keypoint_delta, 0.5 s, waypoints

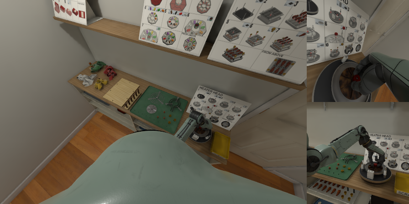R 400 838 313, -1 100 0, 100 1 -1, 19, tips 21 36 149, 31 74 150, 8 74 149, -13 48 73. Base. Camera 1807, 0 83 56, 100 0 0

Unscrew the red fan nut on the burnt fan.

R500500499520501487483500516t500513496i499493498m500495498r500502496 B500500500
